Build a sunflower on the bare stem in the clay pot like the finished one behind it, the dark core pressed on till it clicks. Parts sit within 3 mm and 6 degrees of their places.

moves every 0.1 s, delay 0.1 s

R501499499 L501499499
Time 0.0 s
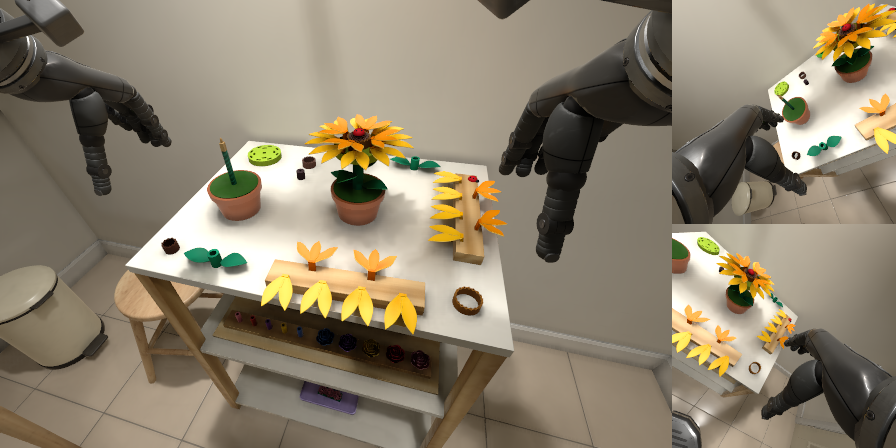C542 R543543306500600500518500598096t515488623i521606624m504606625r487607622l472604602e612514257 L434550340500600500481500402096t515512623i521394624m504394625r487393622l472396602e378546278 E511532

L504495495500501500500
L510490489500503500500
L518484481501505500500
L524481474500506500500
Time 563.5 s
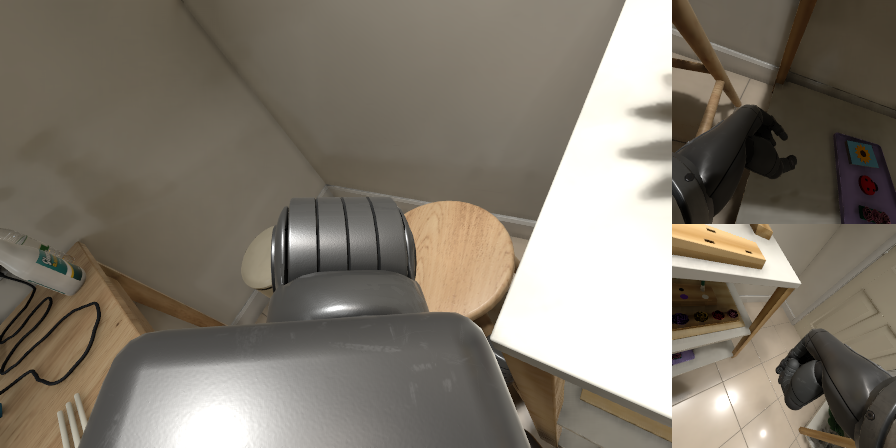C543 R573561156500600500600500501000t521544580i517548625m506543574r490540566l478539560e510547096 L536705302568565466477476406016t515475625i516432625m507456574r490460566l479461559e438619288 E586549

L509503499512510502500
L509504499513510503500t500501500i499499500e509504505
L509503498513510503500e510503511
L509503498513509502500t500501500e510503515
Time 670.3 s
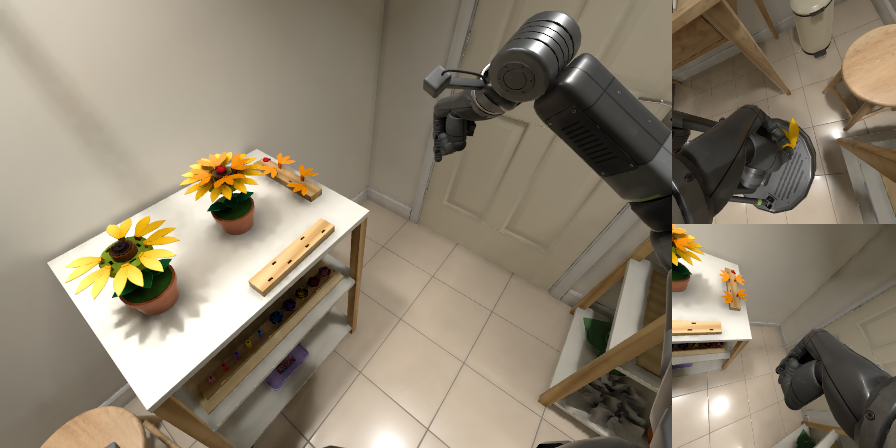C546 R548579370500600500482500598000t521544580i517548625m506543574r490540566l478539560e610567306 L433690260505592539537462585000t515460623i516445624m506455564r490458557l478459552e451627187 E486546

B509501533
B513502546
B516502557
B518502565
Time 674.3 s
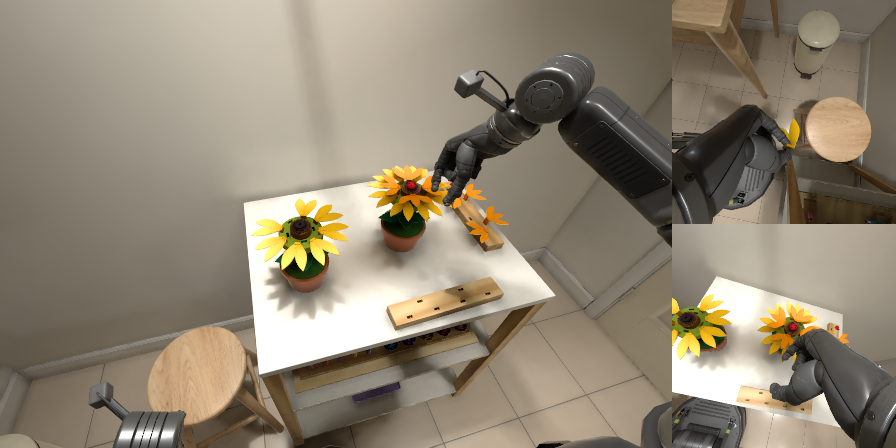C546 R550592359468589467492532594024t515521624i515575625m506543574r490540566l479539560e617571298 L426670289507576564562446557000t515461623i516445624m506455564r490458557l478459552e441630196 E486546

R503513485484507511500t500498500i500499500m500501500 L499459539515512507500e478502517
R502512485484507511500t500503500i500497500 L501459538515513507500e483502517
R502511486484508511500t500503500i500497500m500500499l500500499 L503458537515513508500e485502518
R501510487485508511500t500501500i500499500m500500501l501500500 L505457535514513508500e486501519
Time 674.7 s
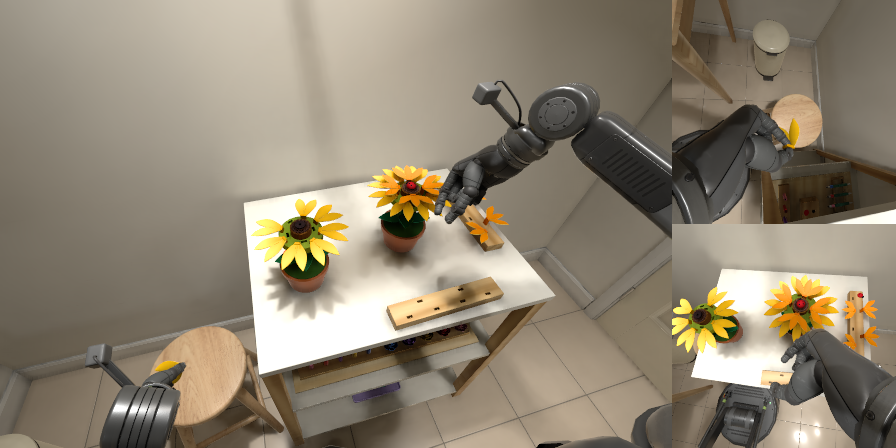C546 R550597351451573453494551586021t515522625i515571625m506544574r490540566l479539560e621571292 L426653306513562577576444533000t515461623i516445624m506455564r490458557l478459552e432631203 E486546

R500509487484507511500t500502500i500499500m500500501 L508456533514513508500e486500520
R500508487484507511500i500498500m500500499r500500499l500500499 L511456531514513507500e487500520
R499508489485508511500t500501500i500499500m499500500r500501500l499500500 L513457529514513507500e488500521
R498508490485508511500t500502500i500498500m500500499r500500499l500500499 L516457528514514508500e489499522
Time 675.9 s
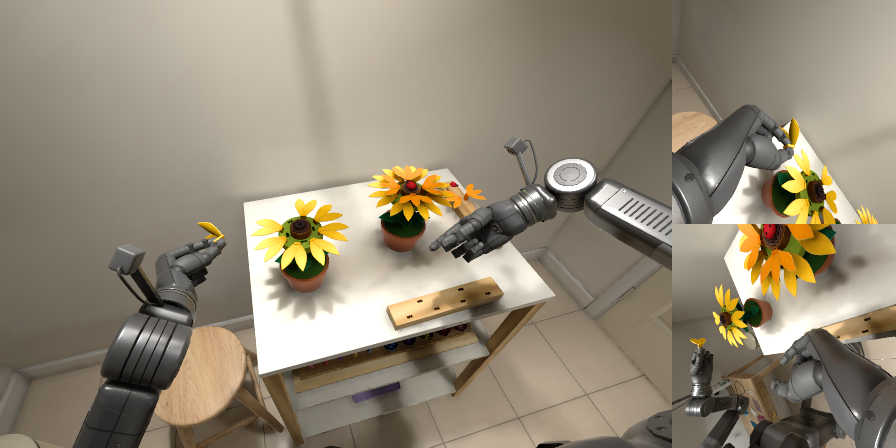C546 R548605340413504451480588543015t515526625i515567625m506543574r490540566l479539560e626573281 L452601340549526583586474457000t515461624i517445625m506455564r490458557l478459552e420629232 E486546

R495509501487510512500 L544476515509518507500e497492529
R495510502487510512500 L548480513508518507500e501492530
R495511502487510512500 L550486511506518507500e502492530
R495512502487510512500 L553490510505519507500e504490530
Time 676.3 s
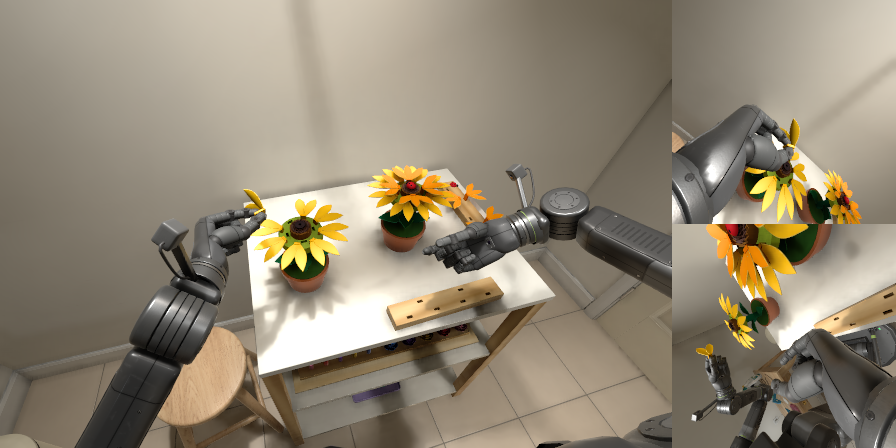C546 R546608341408480465469590529015t515526625i515567625m506543574r490540566l479539560e626577278 L470592346566521572575489435000t515461624i517445625m506455564r490458557l478459552e419626244 E486546

R495513503488511512500e495521491 L554496508504519507500e505489528
R495515503488511512500e492530487 L555501506503520507500e505488528
R495516503488511512500e489534484 L555507503502519507500e501485530
R495516503488511511500e487534483 L555512501501519508500e502484530
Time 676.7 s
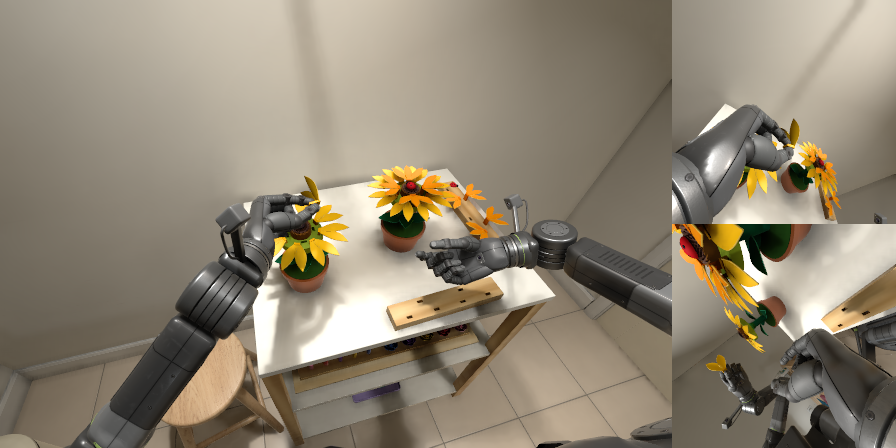C546 R544613343410460484457588519015t515526625i515567625m506543574r490540566l479539560e624586274 L493590348580525554556501417000t515461624i517445625m506455564r490458557l478459552e421622256 E486546

R496513503490509509500e488527485 L553518499500519509500e505485528
R497507501e493515492 L551524497500519510500e508486525
L547528496499518510500e509487523
R499498500500500500500 L541530495499516510500e509487521
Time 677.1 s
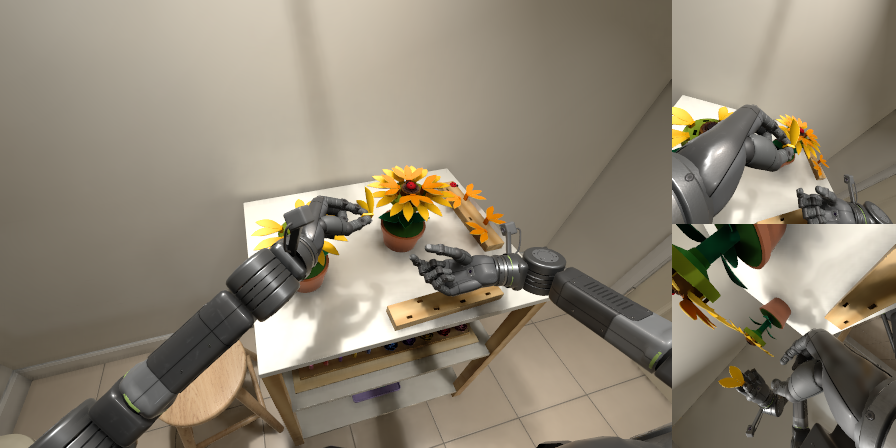C546 R543618345415448501448585513015t515526625i515567625m506543574r490540566l479539560e619597269 L516597347588535532531507405000t515461624i517445625m506455564r490458557l478459552e423616267 E486546

L532529495498513509500e508488517
R499499499 L522523495499509507500e506491513
L512514497499506504500e504494508
L505507498e502497504
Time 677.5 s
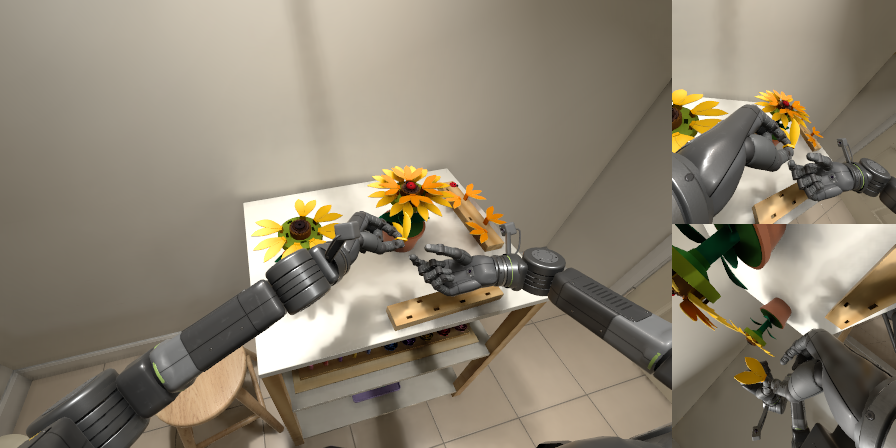C546 R543618345415447501448584513015t515526625i515567625m506543574r490540566l479539560e619597269 L530609345587546515512509401000t515461624i517445625m506455564r490458557l478459552e426612274 E486546

hold
hold
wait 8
L498499499
L498498499
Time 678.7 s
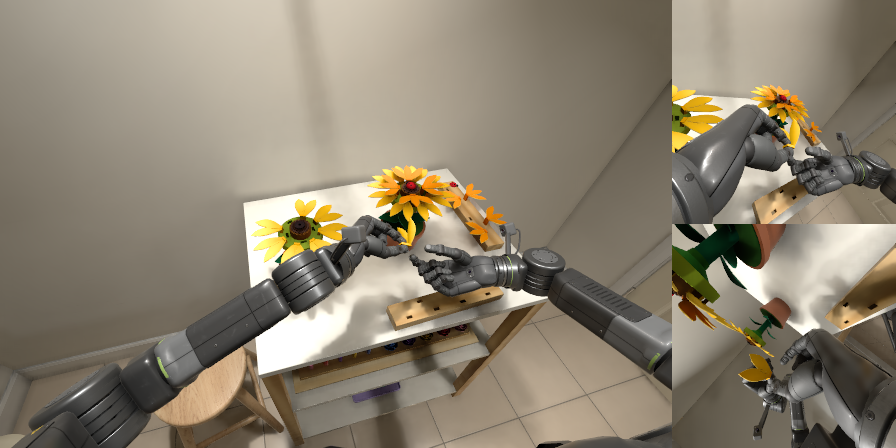C546 R543618345415447501448584513015t515526625i515567625m506543574r490540566l479539560e619597269 L532611344587548512509508401000t515461624i517445625m506455564r490458557l478459552e426611275 E486546

hold
hold
hold
R496496501502499497500 Lt501496499
R493494502505498495500e499500504 Lt500497500i500504499m500500501r500500501l500500501
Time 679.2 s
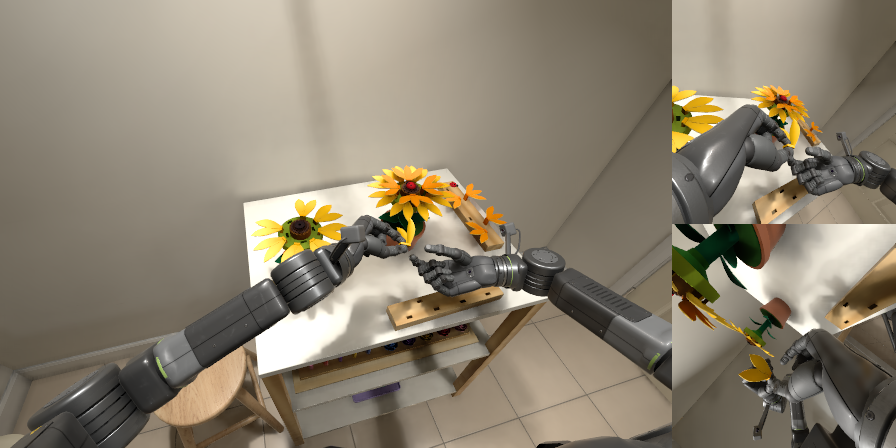C546 R543618345415447501448584513015t515526625i515567625m506543574r490540566l479539560e619597269 L531611344587548512510508401000t515461624i517445625m506455564r490458557l478459552e426611275 E486546

R492492503506497495500e497502504 Li500503499m500501502
R492493502505498496500e497503503 Lt500498499i500502499m500501503r500501502l501501502
R493494501e498501503 Lt500498499m500501503r500501502l501501502
R494496501e499501502 Lr500501503l501501502
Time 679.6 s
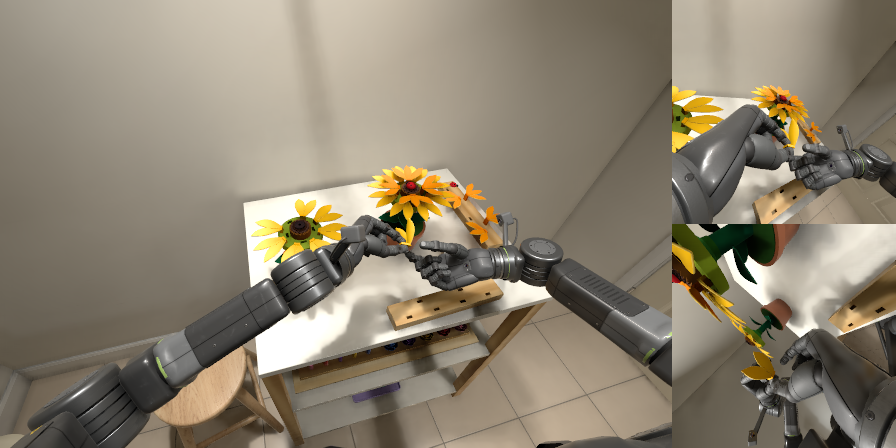C546 R540616345412453495453587517015t515526625i515567625m506543574r490540566l479539560e618597270 L531611344587548512509508401000t515461624i516445625m506456566r490458558l478459553e426611275 E486546

R496497500e499501501 Li500502500m500500502l500500502
Lt500499500m500500502r500500502
Li500502500
Ll501500501
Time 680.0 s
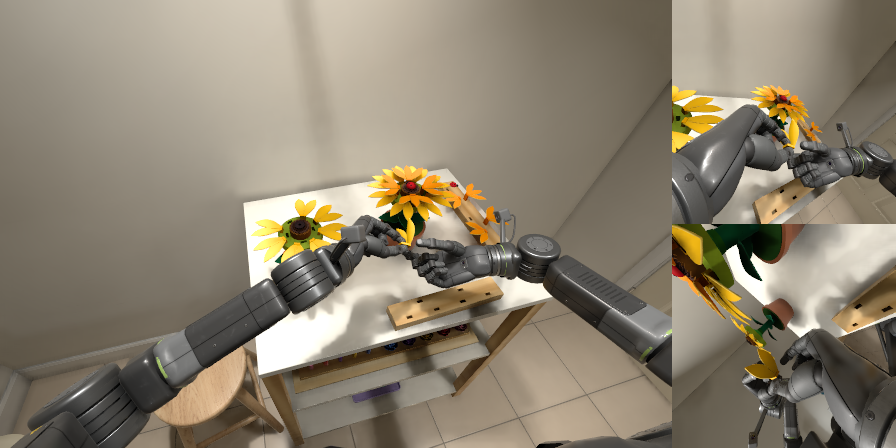C546 R539615346412454494453587518015t515526625i515567625m506543574r490540566l479539560e618597271 L531611344587548512509508401000t515461624i516444625m507457569r490459561l478460556e426611275 E486546

Lt500498499m500500501r500500501
hold
hold
Lt500498500
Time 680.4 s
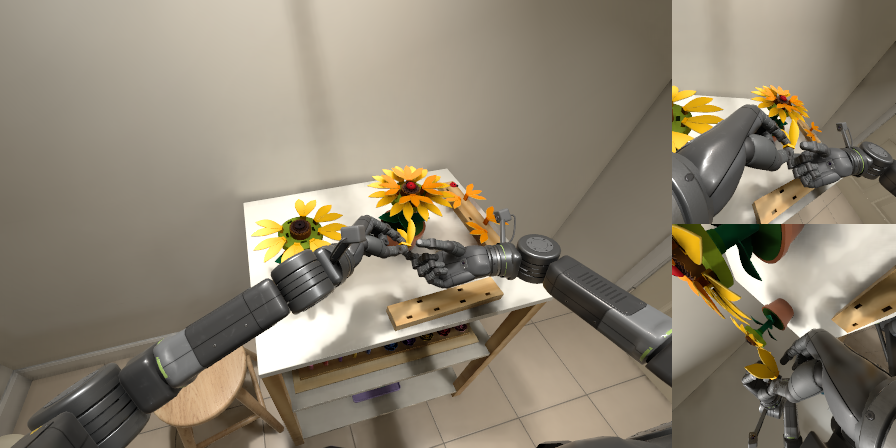C546 R539615346412454494453587518015t515526625i515567625m506543574r490540566l479539560e618597271 L531611344587548512509508401000t515461624i516444625m507457570r490459563l479460557e426611275 E486546

hold
Lm500500501
hold
hold
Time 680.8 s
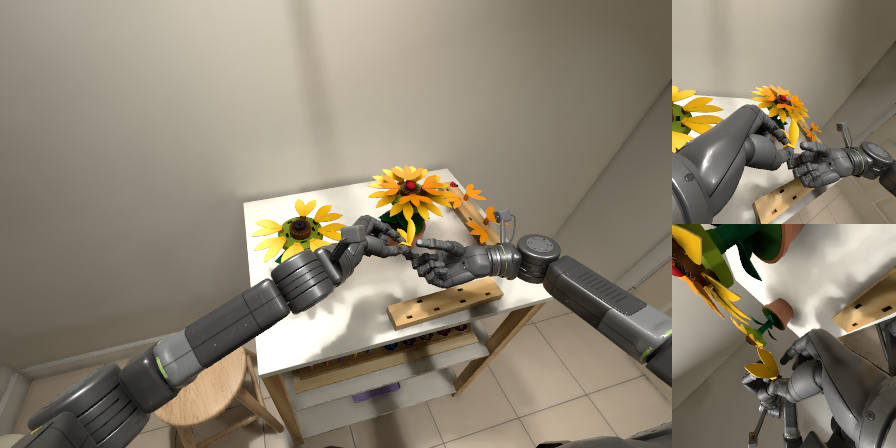C546 R539615346412454494453587518015t515526625i515567625m506543574r490540566l479539560e618597271 L531611344587548512509508401000t515461624i516444626m507457571r490459563l479460557e426611275 E486546

R498499498495501501500
R496498497491502502500
R495497496490502502500
R494496497493501502500e499503496
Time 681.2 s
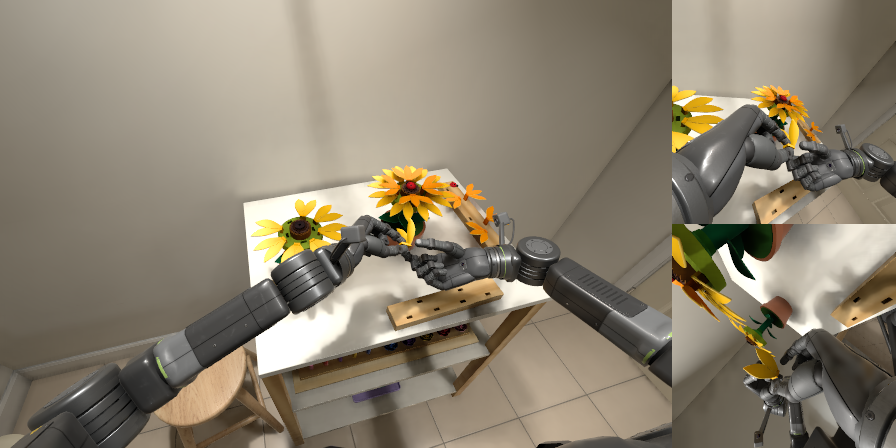C546 R538615345412452500452587511015t515526625i515567625m506543574r490540566l479539560e619597270 L531611344587548512509508401000t515461624i516444626m507457571r490459563l479460557e426611275 E486546

R494497498e497507496
R494497499499500500500e496507497
R496497500
hold
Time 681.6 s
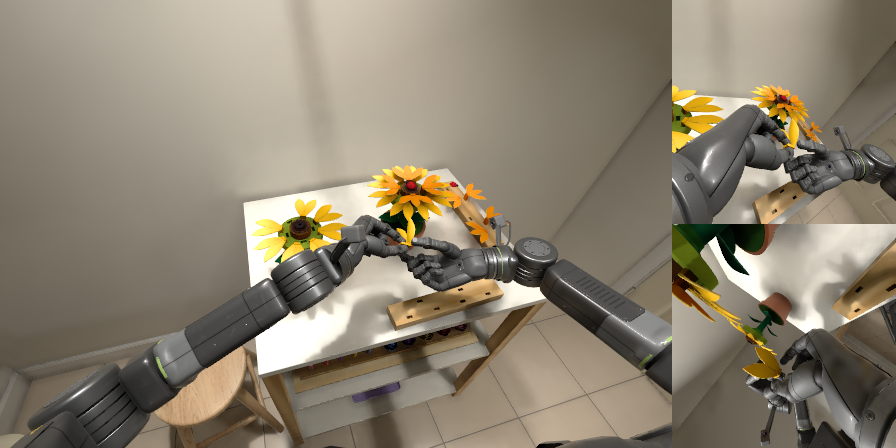C546 R536614345413451503451587508015t515526625i515567625m506543574r490540566l479539560e618599269 L531611344587548512509508401000t515461624i516444626m507457571r490459563l479460557e426611275 E486546

hold
hold
R499499499
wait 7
R500499499
hold
hold
hold
R499499499t500506500i500494500
Rt500511500i501489500
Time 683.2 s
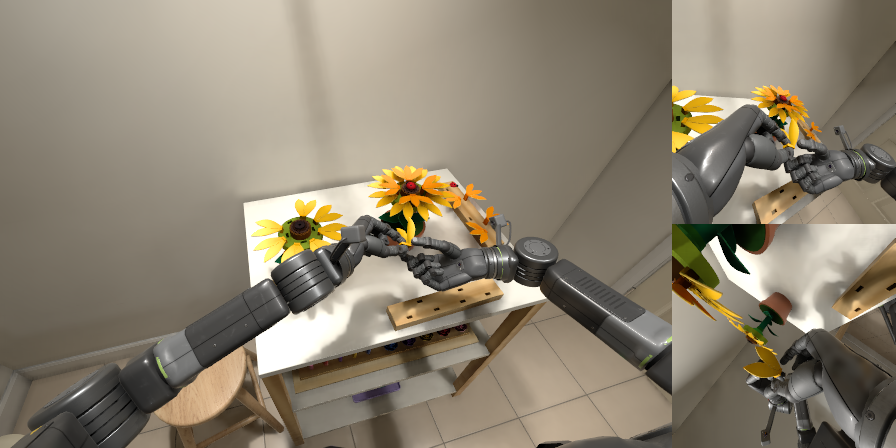C546 R536614345413451502451587508015t515526625i515567625m506543574r490540566l479539560e618599269 L531611344587548512509508401000t515461624i516444626m507457571r490459563l479460557e426611275 E486546

Rt500503499i500498499m500500499r500500499l500500499
Rt500501500i500498500m499500500r500500499l500500499
Rt500502499i500497499
Rm500500499
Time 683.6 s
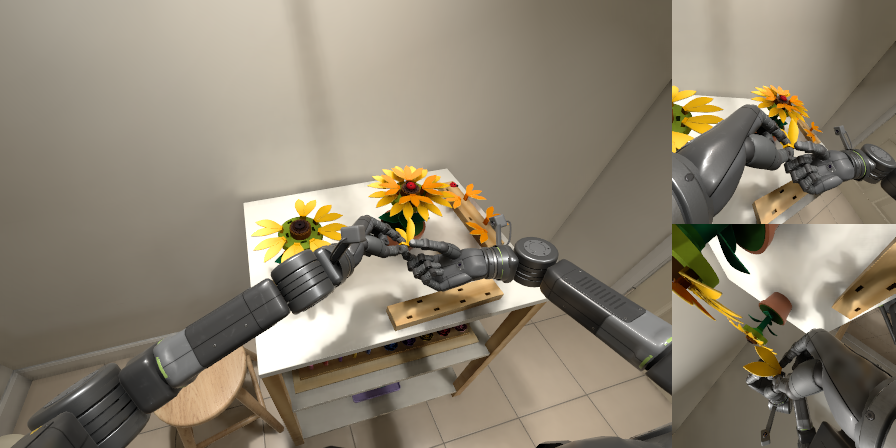C546 R536614345413451502451587508006t515532624i516561625m506544574r490540566l479539559e618599269 L531611344587548512509508401000t515461624i516444626m507457571r490459563l479460557e426611275 E486546

Rm501500498r500500499l500500499
Ri500498500
hold
Rr500501499
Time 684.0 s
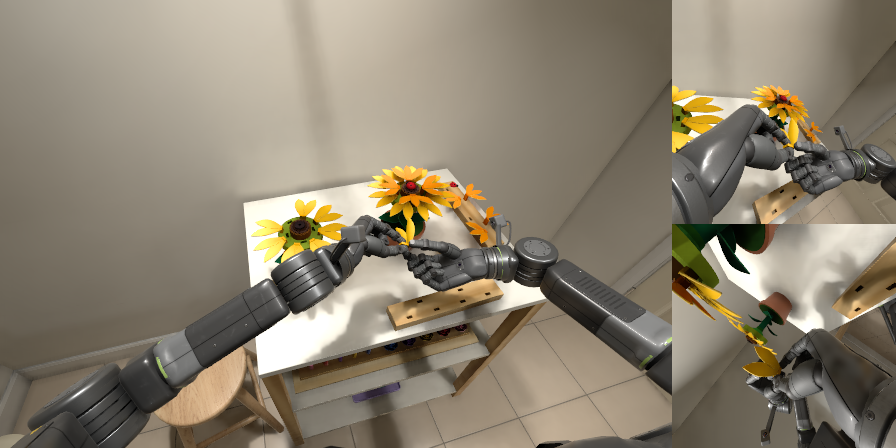C546 R536614345413451502451587508003t515533624i516559625m506544572r490540565l479539558e618599269 L531611344587548512510508401000t515461624i516444626m507457571r490459563l479460557e426611275 E486546

hold
hold
Rt500501500i500499500
Rt501500500i500501500r500499500
Rt500499500
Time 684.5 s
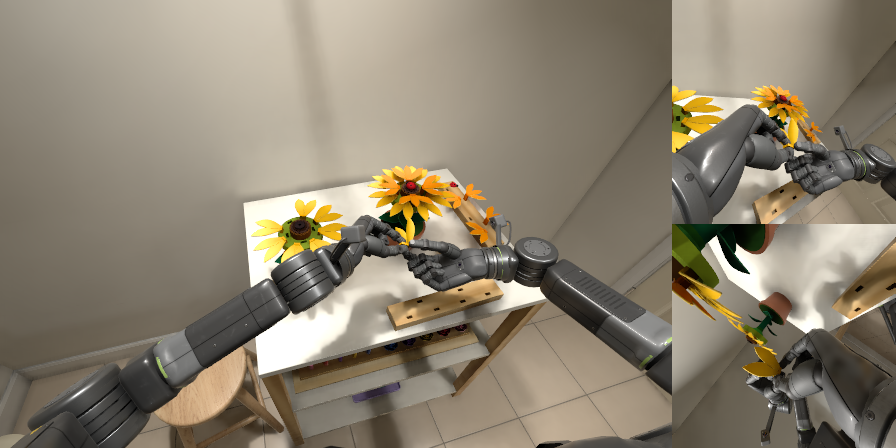C546 R536614345413451502451587508003t515533624i516559626m507543572r490541564l479539558e618599269 L531611344587548512509508401000t515461624i516444626m507457571r490459563l479460557e426611275 E486546

Rt500498500i500502500
Rt500497500i500502500
Ri500503500
Rt500499500i499503500m500500501r500500501l500500501
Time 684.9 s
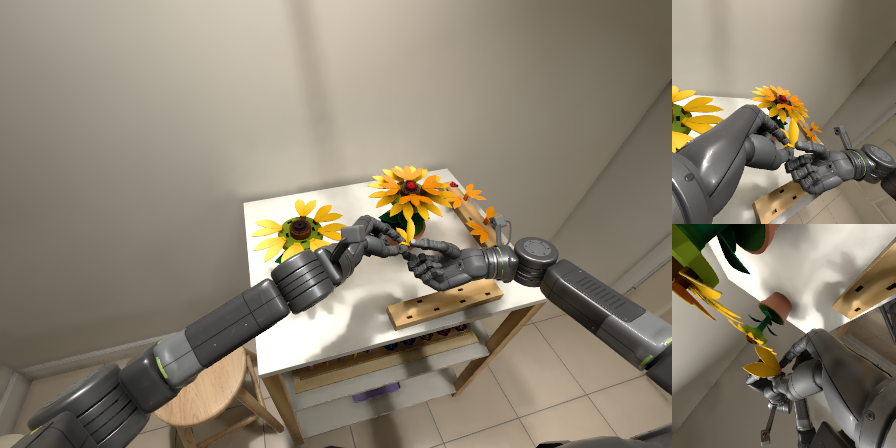C546 R536614345413451502451587508007t515530624i516561626m507543572r490540564l479539558e618599269 L531611344587548512509508401000t515461624i516444626m507457571r490459563l479460557e426611275 E486546

Rr500500502
Rm500500501
R498498500m500500501
hold
R497498500
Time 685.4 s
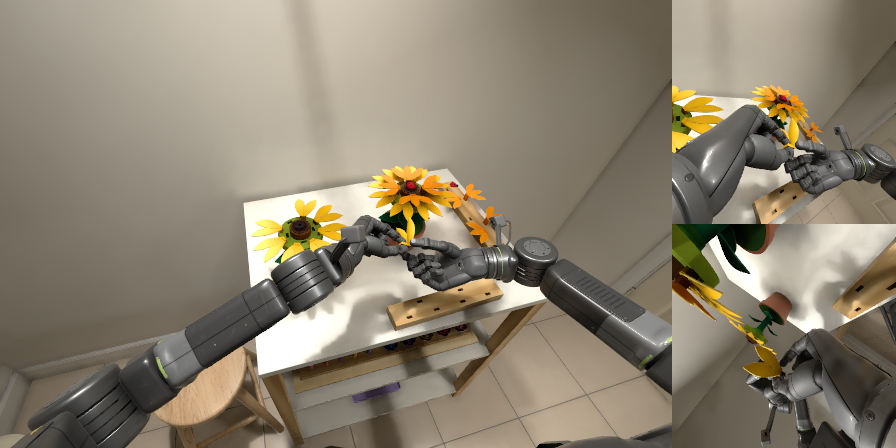C546 R536614345413451503451587508009t515530624i515564626m507544574r490540566l478539559e618599269 L531611344587548512509508401000t515461624i516444626m507457571r490459563l479460557e426611275 E486546

hold
hold
Rl501500501
Rt500505500i501494500
hold
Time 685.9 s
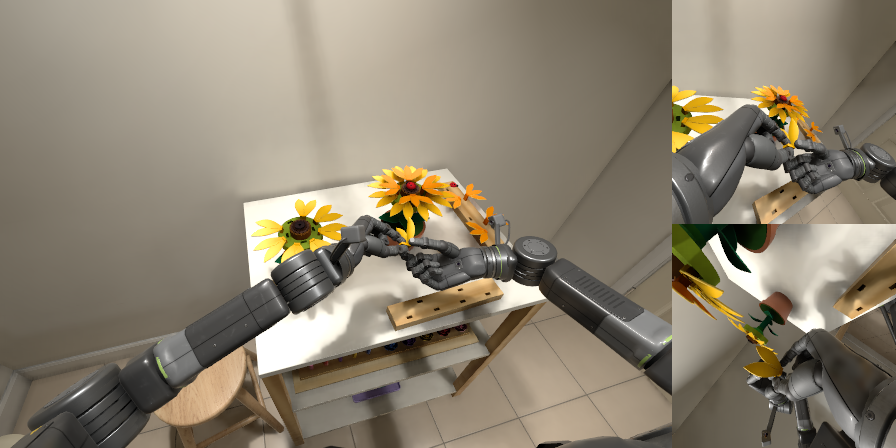C546 R536614345413451502451587508009t515530624i515564626m507544574r490540566l479539559e618599269 L531611344587548512509508401000t515461624i516444626m507457571r490459563l479460557e426611275 E486546

Rt500505500i501494500
Rt500501500i500497499
Rm500500499r500500499l500500499
Rt500501499
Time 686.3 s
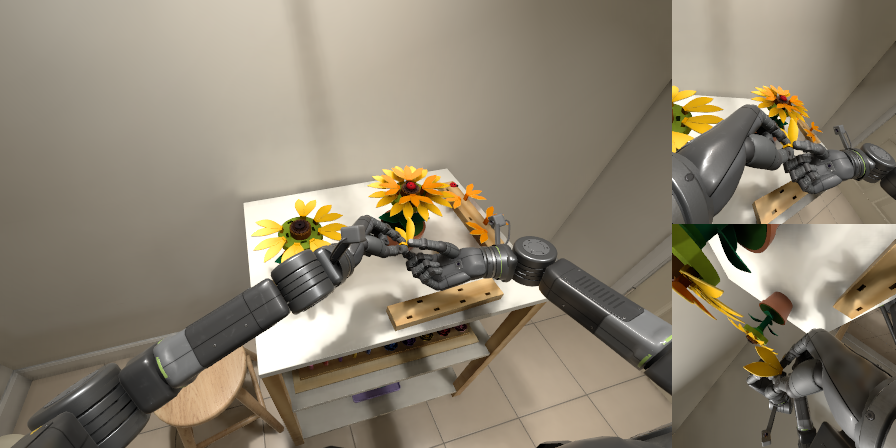C546 R536614345413451502451587508003t515533625i516558626m507544574r490540566l479539560e618599269 L531611344587548512509508401000t515461624i516444626m507457571r490459563l479460557e426611275 E486546

Rm500500498r500501498l500501498
hold
hold
hold
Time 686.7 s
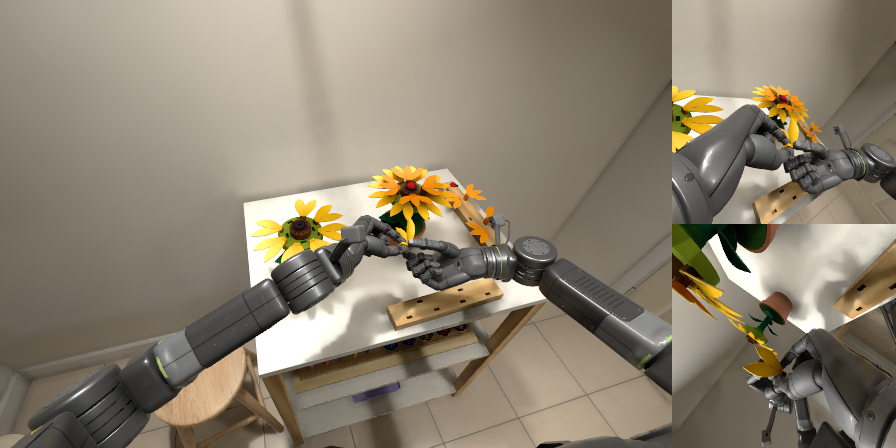C546 R536614345413451502451587508003t515533624i516558625m507544572r490541564l479540558e618599269 L531611344587548512509508401000t515461624i516444626m507457571r490459563l479460557e426611275 E486546

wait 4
Lt499499500i500501500
Lt499500500i500501500
Lt500501500i500499500
Lt501502500i500498500
Lt501503500i500497500
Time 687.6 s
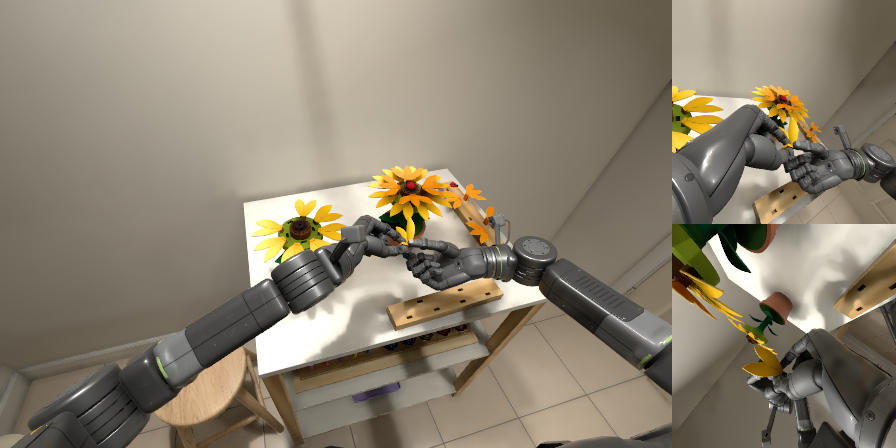C546 R536614345413451502451587508003t515533624i516558625m507544572r490541564l479540558e618599269 L531611344587548512509508401000t515462625i516443626m507457571r490459563l479460557e426611275 E486546

Lt500503500i499497500
Lt500507500i499493500m500500501r500500502l500500501
Lm500500502l500500502
Lt500505500r500500502
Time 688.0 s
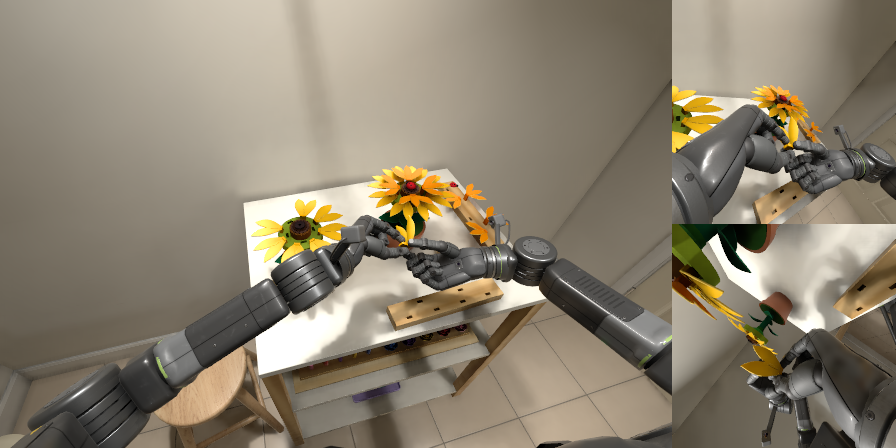C546 R536614345413451503451587508003t515533624i516558625m507544572r490541564l479540558e618599269 L531611344587548512509508401005t515467625i515438626m507456572r490459564l479460557e426611275 E486546

Li500499500m500500502
Lr500501501l500501501
Ri500499500
Rt501502500 L498499499
L497498499
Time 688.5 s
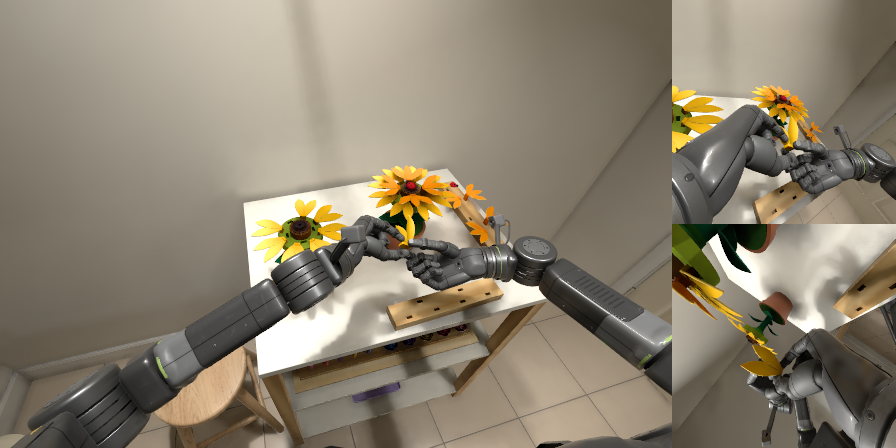C546 R536614345413451502451587508003t515533624i516558625m507544572r490541564l479540558e618599269 L531611344587548512509508401010t515471625i515436626m507456574r490460566l478461559e426611275 E486546

L494496498
Ri500498499 L491494498
L488492498
L486489498
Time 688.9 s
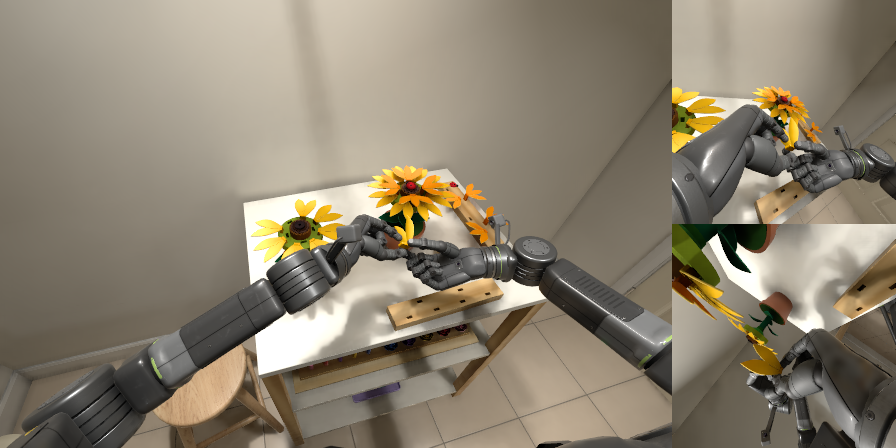C546 R536614345413451502451587508003t516533624i516558626m507544572r490541564l479540558e618599269 L530610344587548512510508401010t515471625i515436626m507456574r490460566l478461559e424610275 E486546

Rt499502499i500498500 L486487497
L487487497
L490490498
Rt500502500 L495494499
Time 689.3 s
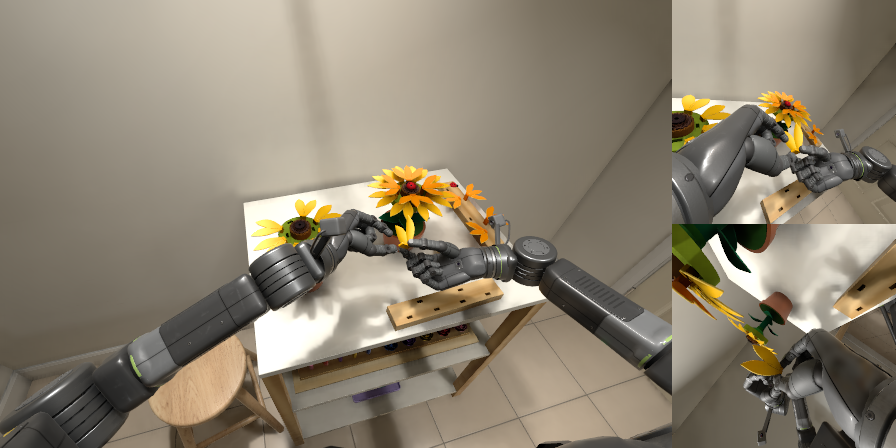C546 R536614345413451502451587508002t515534624i516558626m507544572r490541564l479540558e618599269 L524605343587548512510508401010t515471625i515436626m507456574r490460566l478461559e419609275 E486546

hold
Rt501502500
hold
hold
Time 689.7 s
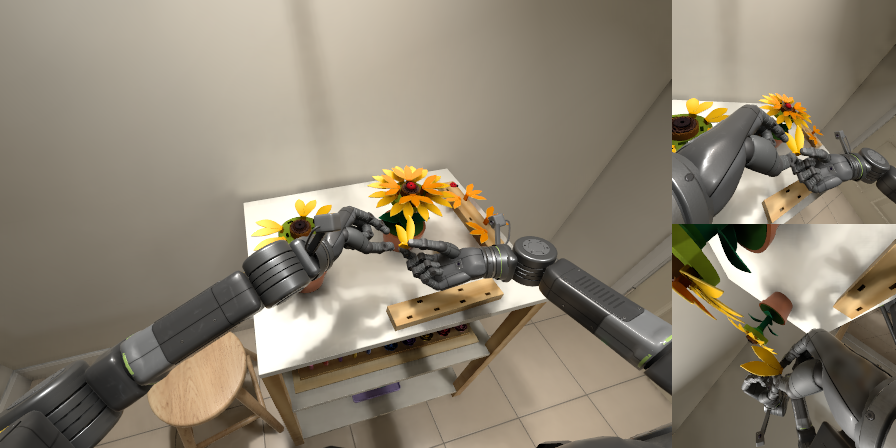C546 R536614345413451502451587508002t515533624i516558626m507544572r490541564l479540558e618599269 L523604343587548512510508401010t515471625i515436626m507456574r490460566l478461559e418608275 E486546

hold
hold
L487495498502501504500
R499499499500500499500 L474491496503502509500
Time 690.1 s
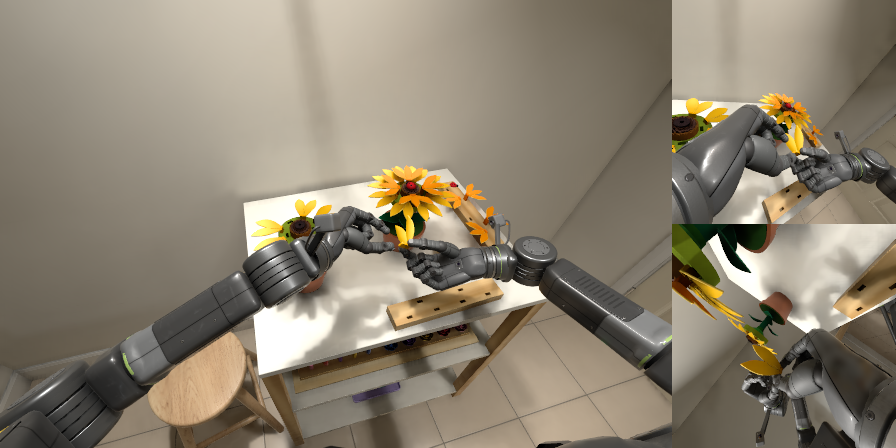C546 R536614345413451503451587508002t515533624i516558626m507544572r490541564l479540558e618599269 L523604343587548512509508401010t515471625i515436626m507456574r490460566l478461559e418608275 E486546

R497501500500497493500 L459488496505503513500e461471504
R494503501501494486500 L452489495505503515500e456465501
R494505502501493482500 L447491497504503517500
R495506501501493481500 L447493497504503517500
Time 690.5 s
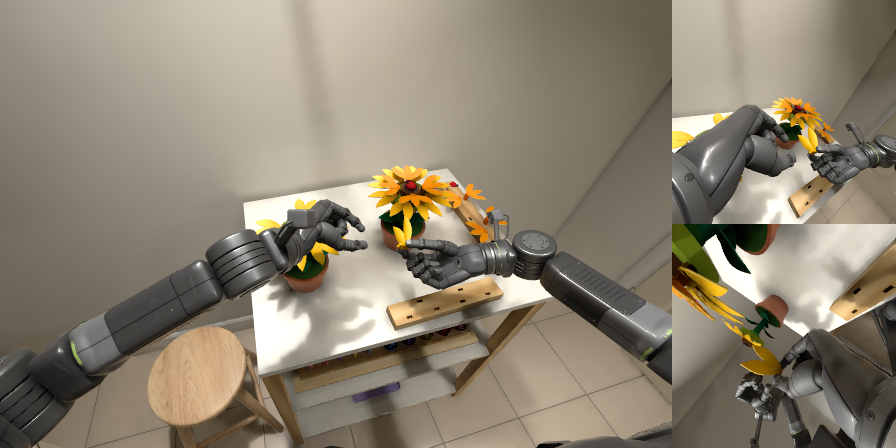C546 R535615345409459499459591506002t515533624i516558626m507544572r490541564l479540558e619596272 L509601342579560513505515401010t515471625i515436626m507456574r490460566l478461559e404598275 E486546

R497507500501493481500 L447495498503502517500
R497507500502494481500 L447496497503502517500
R498508500502495481500 L448497497502502517500
R498508500501495480500 L447498497502502517500e471467483
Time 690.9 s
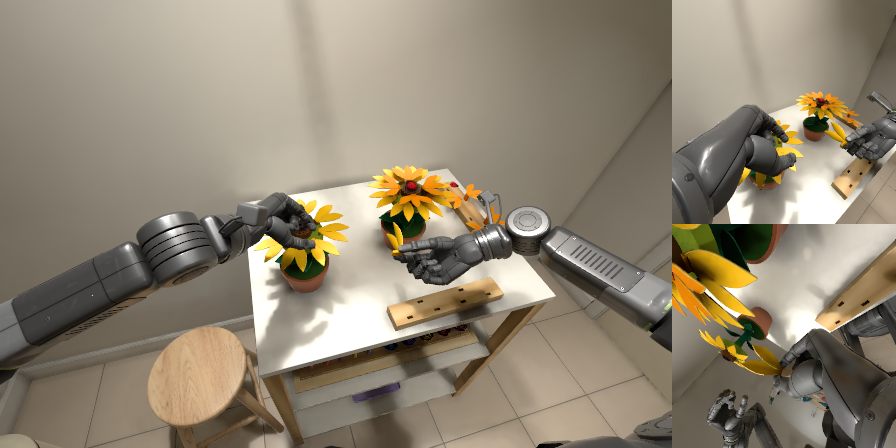C546 R533619345402484489484599505002t515533624i516558626m507544572r490541564l479540558e620589279 L487600341563577514497520402010t515471625i515436626m507456574r490460566l478461559e389585271 E486546

R500509500501496480500 L448498497501501517500
R500509500502496480500 L448497497500501516500
R501509500502497481500 L448497496500502516500
R501509500502498481500 L447497495500502516500
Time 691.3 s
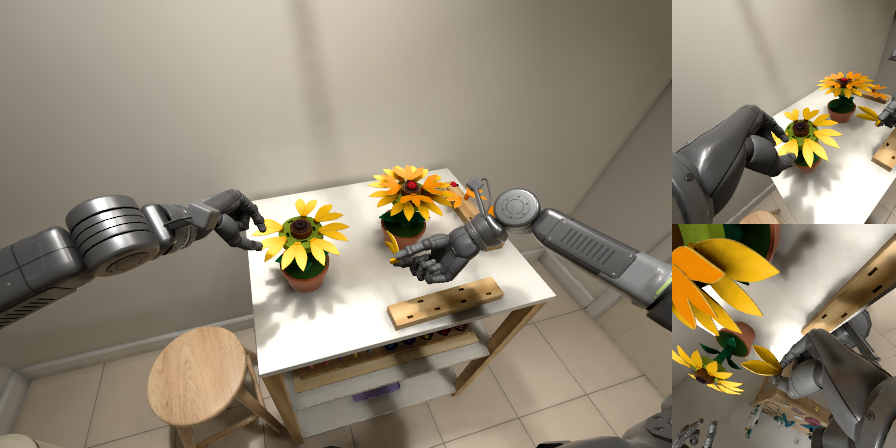C546 R534624345402512483511599507002t515534624i516558626m507544572r490541564l479540558e620585284 L466599340543589515491520403010t515471625i515436626m507456574r490460566l478461559e378572263 E486546

R502510500502498480500 L448497494499501516500
R503510500503498480500 L448496493499501515500e485479476
R503510500503499480500 L448495492498501515500
R504510500503499480500 L449494491498502515500
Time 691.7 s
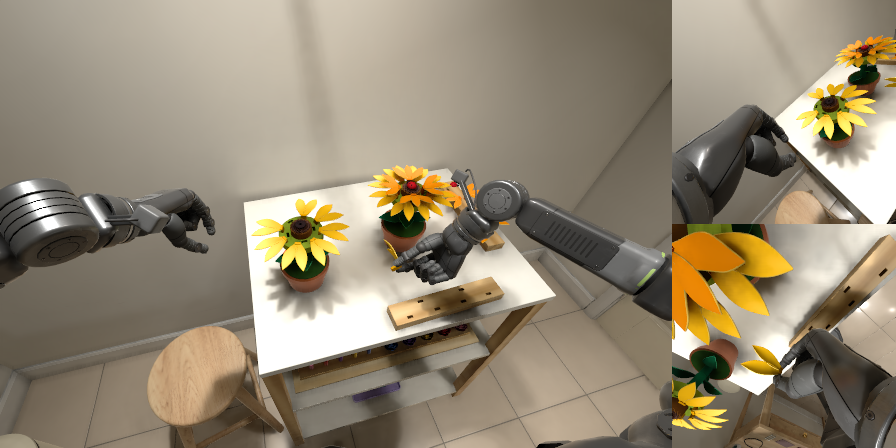C546 R535629346410538481537592511002t515534624i516558626m507544572r490541564l479540558e618584289 L444599338523596513484517403010t515471625i515436626m507456574r490460566l478461559e372564253 E486546

R504510500504500480500 L455494491498502513500
R504509500504500481500 L462495492498501511500
R504509499504500481500 L477496495499500507500
R505509499505501481500
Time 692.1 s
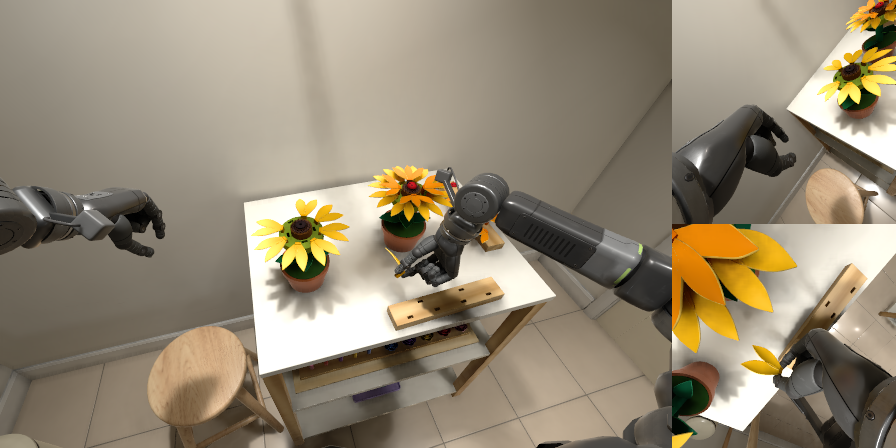C546 R537635346424562483561578515002t515534624i516558626m507544572r490541564l479540558e614584294 L424597335505599510480511403010t515471625i515436626m507456574r490460566l478461559e368559245 E486546

R506509499506501481500
R506509499506501481500
R506509499506501481500
R506509498507501481500
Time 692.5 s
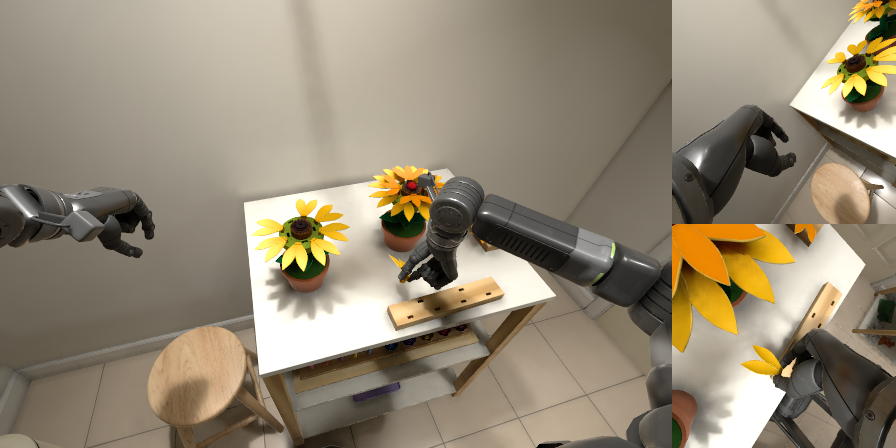C546 R541639346443582489579558519002t515534624i516558626m507544572r490541564l479540558e610586298 L422597335502599510480510403010t515471625i515436626m507456574r490460566l478461559e367559244 E486546

R507508496507501481500
R507508495508501482500
R508508495508501482500
R508508494508500482500
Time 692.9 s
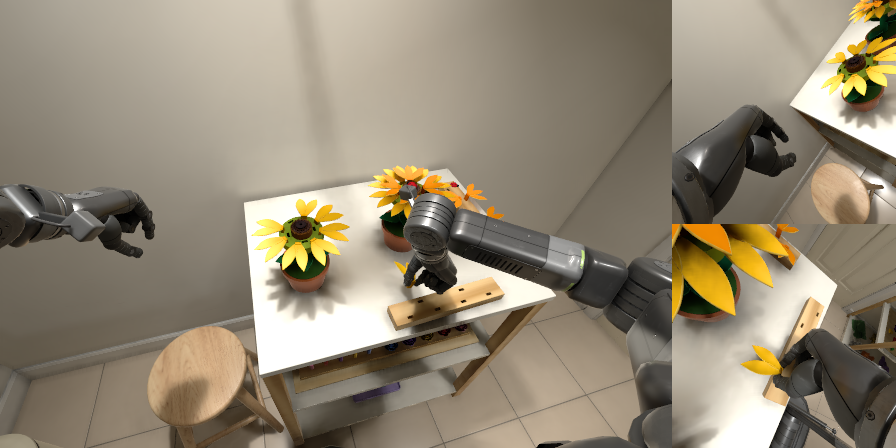C546 R544644346466594499592533523002t515534624i516558626m507544572r490541564l479540558e605589301 L422597335502599510480510403010t515471625i515436626m507456574r490460566l478461559e368559244 E486546

R509508493509500482500
R509508492509499483500e490506504
R509507492509499485500e492502505
R508505493507499487500e493492511
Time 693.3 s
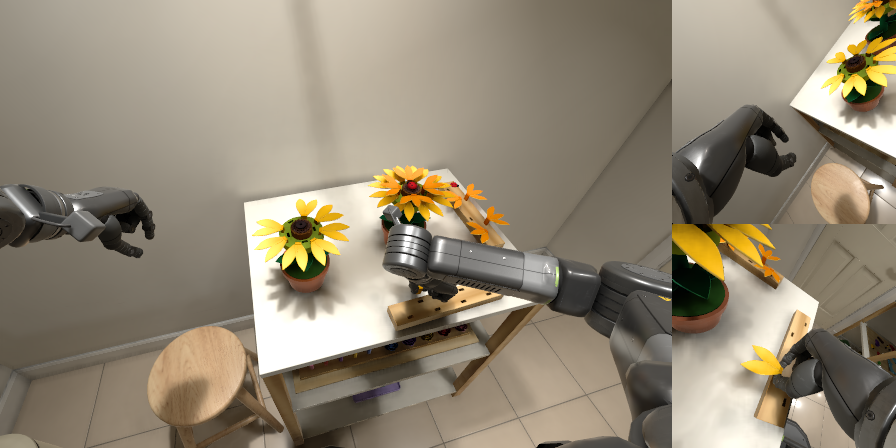C546 R549647344491599511597506525002t515534624i516558626m507544572r490541564l479540558e601592303 L422597335502599510480510403010t515471625i515436626m507456574r490460566l478461559e368559244 E486546

R506504495504500492500e495491510
hold
R501500499500500499500
hold
